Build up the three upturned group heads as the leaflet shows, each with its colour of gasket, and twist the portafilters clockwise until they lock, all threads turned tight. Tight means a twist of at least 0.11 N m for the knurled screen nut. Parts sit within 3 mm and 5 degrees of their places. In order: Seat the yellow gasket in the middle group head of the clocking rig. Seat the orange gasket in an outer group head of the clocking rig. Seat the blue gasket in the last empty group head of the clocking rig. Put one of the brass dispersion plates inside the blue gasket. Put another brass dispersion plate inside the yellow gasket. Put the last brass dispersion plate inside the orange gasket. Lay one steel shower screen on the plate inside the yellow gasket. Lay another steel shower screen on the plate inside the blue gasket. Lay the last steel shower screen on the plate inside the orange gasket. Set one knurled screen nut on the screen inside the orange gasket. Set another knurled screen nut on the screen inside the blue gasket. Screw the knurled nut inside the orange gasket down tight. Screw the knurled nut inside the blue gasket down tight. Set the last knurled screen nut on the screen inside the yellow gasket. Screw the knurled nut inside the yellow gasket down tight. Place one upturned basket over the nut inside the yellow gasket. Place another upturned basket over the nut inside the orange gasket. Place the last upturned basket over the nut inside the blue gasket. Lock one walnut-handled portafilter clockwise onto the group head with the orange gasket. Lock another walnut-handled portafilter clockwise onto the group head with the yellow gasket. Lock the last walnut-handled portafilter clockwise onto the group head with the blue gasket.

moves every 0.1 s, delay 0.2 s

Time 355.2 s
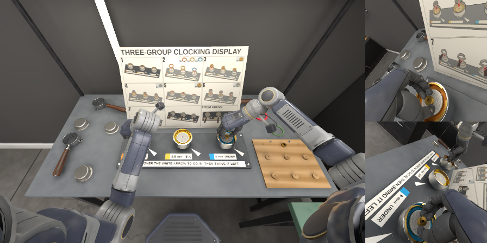C553 R549647340500600500401500484016t515530624i524561626m506561625r490541566l479539560e606593279 L449648340500600501588500453015t514469625i524438625m506439625r490460566l479461559e450630260 E500553

R500500499500501500500t501505499i499495499m500497498r500500499l500500499 L499500499499501500500t501494499i499502499m500501499
R500500499500509500500t501510497i499493498m500495497r500500497l500500497 L500500499499509500500t501488498i499503498m500503498r500500498l500500499
R500499499500522499500 L500499499500522499500t501487497i499503498m500504498r500500497l500500497
R500499498500534499500t501510497i499494498m500495498r500500497l501500497e511509471 L499499499500533499500t502487497i499505498m500505498
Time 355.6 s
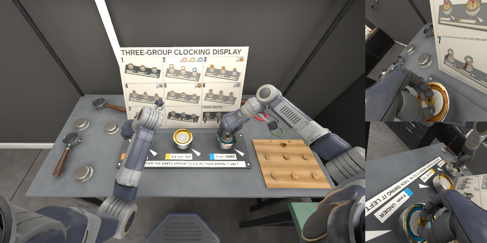C553 R549648340500600500402500481014t515531624i524560626m506560625r490541566l479539559e606593278 L449648340500600500590500457014t514470624i524441626m506441625r490460566l479461559e450631260 E500553

R500500498500543500500t502510497i499493498m500494498r500500497l501501497 L499499499500540500500i499507498r500500497
R500499499500547500500t503512496 L499499499500543500500t501486496i499508498m499506498r500500497l501499498
R499499499501547500500t503513496i498492498m499492497r500500497l500500498e505510469 L499499499501543500500t500485495i499509497m499506497l501499498
R499500499501546500500t503514496i498492497m499492496r499500497l500500498 L500500499501541500500t500483495i498510497m499507497r500500497l500499498
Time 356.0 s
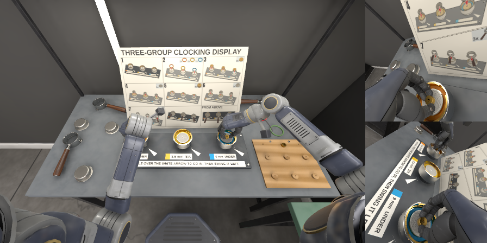C553 R549648340501600499406501535011t514533623i524559625m507559625r491540562l479540555e610598264 L449648340501600499556499417012t516467624i524440626m506442625r490460563l479461556e447633249 E500553

R499500499500545500500i498492497l500500498 L499500499500540500500l500500498
R499499499500546500500r500501497l500501498 L499499499500541500500t499484495m500508497r500500497l500500498
R499499499500547500500 L499500500500543500500i498510496l500500498
R499499500500549500500 L499500499500544499500
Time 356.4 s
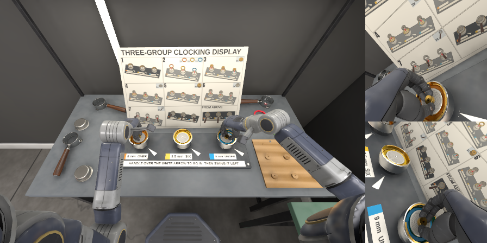C553 R549648340501600499451501587011t514533624i524559625m506558625r490540559l479540553e607606255 L449648340500600499497499400010t516466624i524440626m505442625r491460559l479460554e446633247 E500553

R499499500500550499500m500494497r499501499l500501499 L499499499500545499500r499499498l500499498
R499499500500550499500 L500500499500546500500
R499499500500550499500e464515530 L500500499500545500500
R500499500500550499500t504516495r500502499 L500499499500545500500t498484494i498509497r500498499
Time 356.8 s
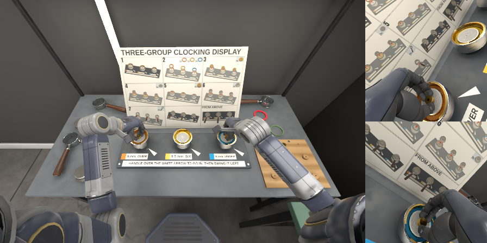C553 R549648340500600499523501597011t514532624i524558625m506558624r490542557l478541551e590620258 L449648340500600499435499424010t516466624i524440625m505442625r490459557l479459552e443631259 E500553

R500499500500550499500e469500540 L500499499500545500500
R499499499500547500500 L499499499500542500500
R499499500500529500500 L499499499500526500500
R499499500499510499500
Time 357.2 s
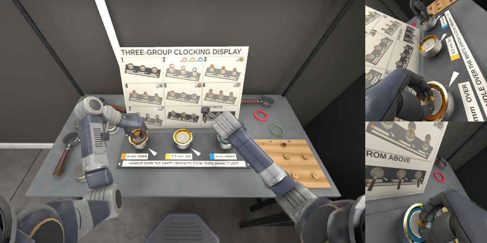C553 R550648340499600500583501555011t513532624i524558625m506558624r490543556l478541551e577621273 L449648340500600500402500482010t515466624i524440625m505442626r490458556l478459551e438625274 E500553

Rt506515495
R500499499500500500500 Lt498490497i499507498m501506497
Lt498488496i499508497m501507496
Lt499487496i498509497m500508496
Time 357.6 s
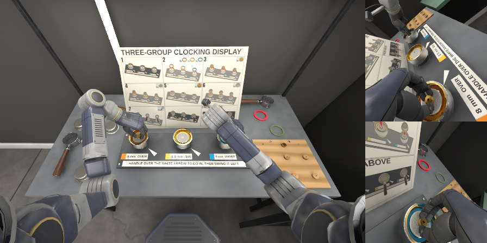C553 R549648340500600500592500540011t513533624i524558625m506558624r490543556l478541551e575621275 L449648340500600500400500497010t514466624i524440625m505442626r490457556l478459551e437625275 E500553

Rt504512496i499495498m500495498 Lt499489497i498507498m500507497
R500499500499498500500t501504499i500498499m500498499 L500499498500499500500t500496499i499502499m500503499
R500499500499497500500t500499500i500501500m500501500 L500499499500497500500t501501500i500499500m500499500
R499499500500492500500t500498500i500502500m500502500 L499499499500491500500t501502500i500497500m500498500
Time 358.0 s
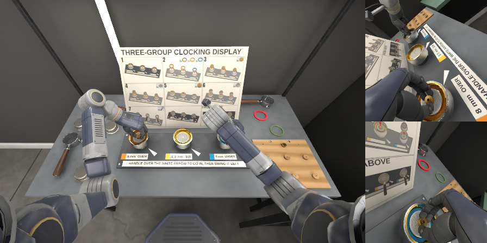C553 R549648340500600500592500540011t513532624i524558625m506558624r490543556l478541551e575621274 L449648340500600500400500497011t513466624i524440626m506441626r490457556l478459551e437625275 E500553

R499499500500484500500t500497500i500504500m500504500e511500492 L499499499500484500500t500503500i500497500m500497500
R500499499500469500500t501496500i500505500m500504500 L500500498500473500500t500504500i500496500m500496500
R500500499499457500500t501496500i500506500m500506500r500498503l500500503e526501469 L501500499500462500500t500505500i500494500m500493499r500500503l500500503
R500500498499452500500t501497500r500499503l500499503 L501499498500457500500t501504500i499496500m500495499r500501504l500501503
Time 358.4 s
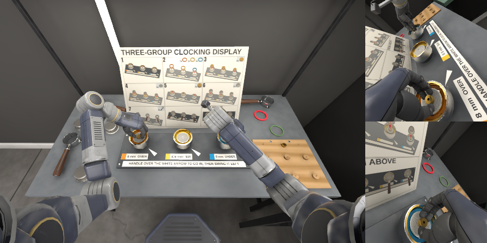C553 R549647340500600500582500557017t513529624i524561625m506562625r490543556l478541551e580622269 L449648340500600499402500479017t514469624i525437626m506437626r490457556l478459551e439627270 E500553

R500499498500451500500t501499500r500498506l501498506e532492468 L500499498500456501500r500502507l501502506
R500500498500450501500i500502501r500499503 L500500499500457501500r500501504l500501504
R500500499500450501500l500500503e539476483 L500500500501457500500r500500504l500500503
R500500499500451501500r500498503l500500502 L500500500501457500500m500501500r500500502l500500502
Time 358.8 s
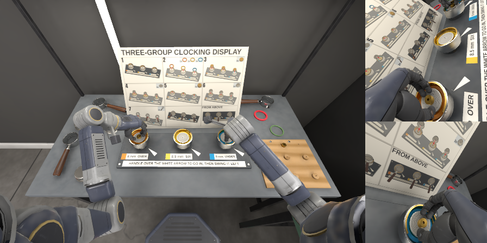C553 R549647340501600499524501597026t514526624i524566625m506567625r490541561l479540556e594618256 L449648340500600499435499424026t515473624i524432626m506432625r490459561l479460555e445632255 E500553

R500500499500451500500l500500502 L500499499500457500500r500500502
R500500499500452500500r500499503 L501499499500457500500r500500502
R501499500500453501500r500500502 L500500500500458500500r500500502l500500501
R501498500499453501500 L500500500500459500500r500501501
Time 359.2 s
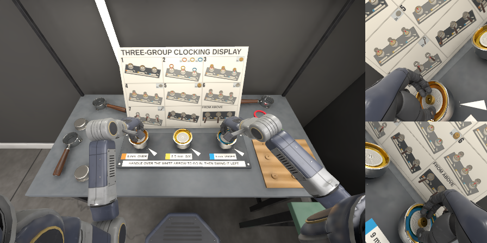C553 R549648340502600499451501587026t514526624i524568626m506567625r490539564l478540559e609604257 L449648340500600499496499400026t515474624i524432626m506433625r490459564l478460558e446633246 E500553

R500498501499453501500t501501501i500497500m500498501r500501501 L500500499500458500500t500497500i500503500m500502500r500501501l500501501
R498498501500452501500t501504501i500494500m500496501 L499500499500455500500t500495500i500506500m500504500
R498498500500451501500i500494500m500496500 L499500500500453500500m500504500
R499498499500460501500t500506500i500494500m500494500 L499499499500461500500t500496500i500506500m500504500
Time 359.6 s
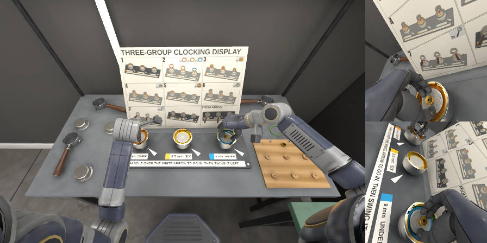C553 R550648340502600500406502534025t515526624i524566626m506566625r490540566l478540559e610595269 L449648340501600500556499417024t515472624i524434626m506434625r490460566l478461559e447632252 E500553

R499499499500474501500t500506500i500494500m500494500 L499499499500473500500t500498500i500506500m500504500
R499499499500485500500t500506500i500498500 L499499498499484500500t501500500i500506500m500504501
R499499499500492500500t500501499m500494499e497494510 L499500498499492500500i500506499m500504500
R500499499500498500500t500507498i499494498m500497498 L499500499499498500500i500501499m500505500
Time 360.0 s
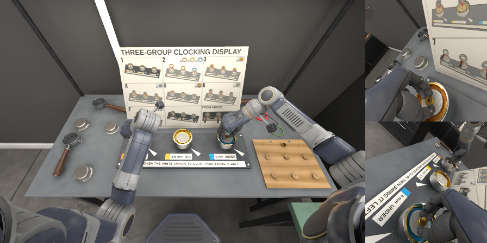C553 R549647340500600500402500482014t515532625i525561626m506560626r490540566l478540559e606592279 L449648340500600501590500456015t514470625i524441626m506439625r490460566l478461559e451630260 E500553

R500499499500503499500t501513495i498491497m500495497r500500497l501500498 L500500499499504500500t501493499i499504499m500502499
R500499499500515499500t501514496i498491497 L500500499500515500500t501486496i498507498m500504498r500500498l501499498
R500499499501528500500i498491497r500500497l501500497 L500500498500527500500t501484495i498509497m500505497r500500497
R500499499501538500500r500500497e512510467 L499500498500536500500t501486496m500504498l501499497
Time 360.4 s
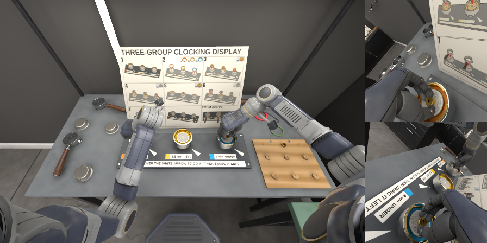C553 R549647340501600500402501483011t515533624i524560626m506559625r490540564l479540558e607592278 L449648340500600500589500454013t515470625i524442626m506441626r490460566l478461559e450631259 E500553

R500499499500545500500l500500498 L499500499500542500500m499505497r500500497
R499499499500547500500t501514496i498490497m500493497r500500497l500500498 L499500499500543499500t501485496i498510497m499506497r500500497l500500498
R499499499500545500500t502516495i498489497r500500497l500500498 L499500498500541499500t501483495m499507497r500500497l500500498
R499500499500544500500t502518494i498489496m500492496l500501498 L499500498501540500500t501483494i498511496m500507497r500500497l500500498
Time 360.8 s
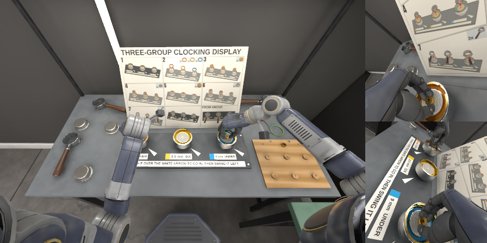C553 R549648340501600500409501542011t515533624i525560626m506559625r490540561l479540555e612597263 L449648340500600499551499414012t515468624i524442626m506441625r490460563l479460556e447633249 E500553

R499500499500544500500r500501497l500501498 L499500499501540500500r500500497l500499498
R499499499500546500500t503518494l500501498 L499500499500541500500l500499498
R499499499500548499500l500501498 L498500499500543500500m500508496r500499498l500499498
R499499500500549499500 L498499499500545499500
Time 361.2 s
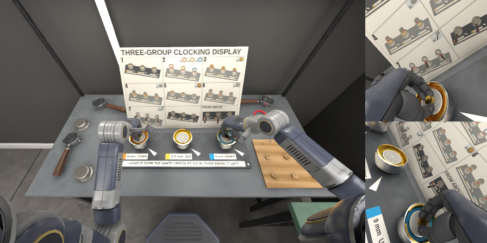C553 R549648340500600499455501589010t514533624i525558626m506558625r490541558l479541553e607606255 L449648340500600500492500400011t514467624i525443626m506441625r490460559l479460554e446633248 E500553

R499499500500550499500r499501499 L498499499500545499500
R499499500500551499500e461521524 L499499499500545499500r499499499l500499499
R500499500500551499500 L499499499500545500500
R500499500500550499500t504519493i497491497m499493497r500502499e466506537 L499499499500546500500
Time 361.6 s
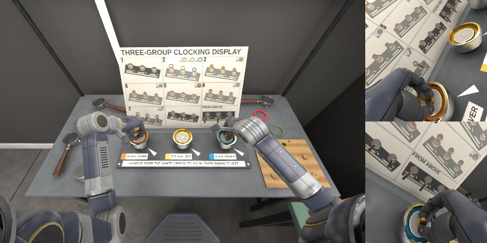C553 R549648340499600499528501596010t514533625i525558625m506558625r490541556l478541551e591619260 L449648340500600500432500427010t514467624i525443626m506441625r491459558l478459552e443631260 E500553

R500499500500550499500 L499499499499545500500t503484495r500499499
R499498500500542499500 L499499499499538500500
R499498499499523499500 L498499499500520499500
L499499498500506500500
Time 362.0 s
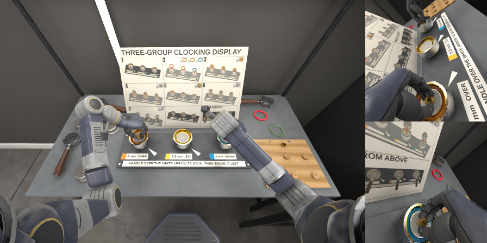C553 R549648340499600500586501551010t514532624i524558625m506558625r490543556l478542551e577621274 L449648340499600500401499486010t514467624i525443626m506441625r490458557l478458551e438625274 E500553

Rt506519494 L499499498
R500499499500500500500
hold
hold
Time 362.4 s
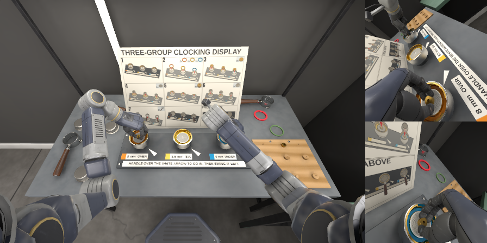C553 R549648340499600500592501540010t515533624i524558626m505558625r490543556l478542551e575621275 L449648340500600500400500498010t514467624i525443626m506441625r490458556l478458551e437625275 E500553

R500499500499499500500t502511497i499495498m500496498 L499499499500498500500t502490497i498507498m500505498
R500499500499497500500t500502500i500499500m500499500e504497503 L499499499500496500500t500498500i500501500m500501500
R500499500499491500500t500499500i500501500m500501500e508498499 L499499499500491500500t500501500i500499500m500499500
R500499500499484500500t500498500i500503500m500503500 L499499499499484500500t500503500i500498500m500498500
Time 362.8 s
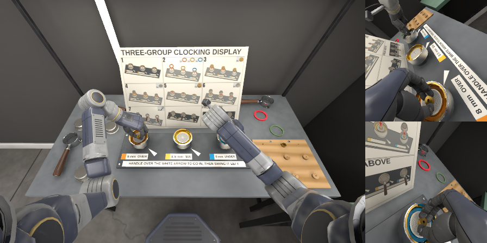C553 R549648340499600500591501541011t515532625i524558626m505558625r490543556l478542551e576621275 L449648340500600500400500496011t514467624i525442626m506440625r490458556l478458551e437625275 E500553

R500499499499470500500t500497500i500504500m500504500 L499500499500473500500t500504499i500497499m500497499
R500500499500457500500t500495499i500508500m500507500r500499501l500499501e526500469 L500500499500462500500t501506500i500492499m500495499r500501501l500501501
R500500498500452500500t500495499i500507500m500507500r500499502l501498503 L500499498500457500500t501504500i500491499m500495500r500503503l500500503
R500500497500451500500t500497500m501505500r500498506l501498505e534490469 L500499499500456500500i498493500r500501506l500501504
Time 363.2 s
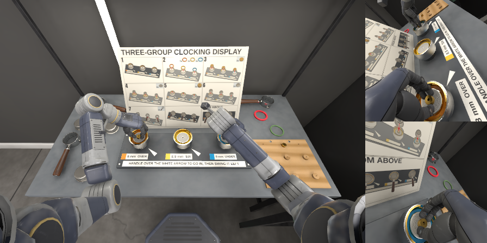C553 R549647340499600499572501570018t515529625i524562626m505561625r490543556l478542551e584621266 L449648340500600499406500465018t514471624i525439626m506437625r490458556l478458551e441629266 E500553

R500500498500450500500t501500500r500499504 L501500499500457500500i499498500r500501505l501503504
R500500499500450500500t500501500r500497504 L500500499500457500500i499501500l501502504
R500500499500450500500r500499505l500500502e539466494 L500500500500457501500r500500502
R500501498499451500500 L500499500500457501500r500500502l500500503
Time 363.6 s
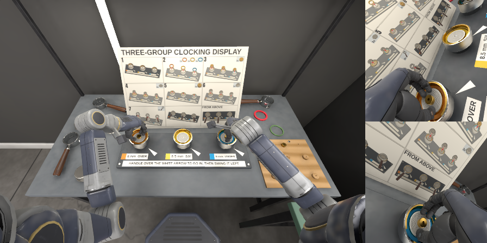C553 R549647340501600499505501600027t515525624i524568626m506567625r490541561l479539556e599614255 L449648340501600499449499414027t514474624i524431625m506433625r490460562l478460556e445632252 E500553

R501500498499453501500l500500502 L500499499501458500500r500500502
R501499500499455501500l500500502 L500500499501460500500r500500502
R500498500500455501500r500500501 L500500499500460500500r500500502
R499498500500455501500i500498500m500499500 L500500500500460500500m500501500
